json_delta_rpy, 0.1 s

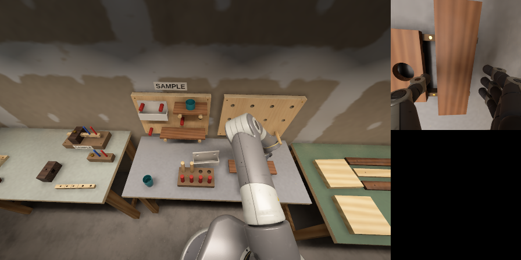R 639 63 86, 7 3 -100, 90 44 7, 117, tips 0 -71 176, 30 69 178, 0 69 178, -30 69 178. Base. Head 28 50. Camera 8 193 1045, 57 30 -77, 47 -88 0

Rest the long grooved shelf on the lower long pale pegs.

{"arm": {"position": {"x": -0.1, "y": 0.3, "z": -7.6}, "grip": 0.62, "thumb": {"thumb_x": 0.0, "thumb_y": 2.0, "thumb_z": 0.0}, "index": {"index_x": 0.0, "index_y": -2.3, "index_z": 0.0}, "middle": {"middle_x": 0.0, "middle_y": -2.3, "middle_z": 0.0}, "ring": {"ring_x": 0.0, "ring_y": -2.3, "ring_z": 0.0}}}
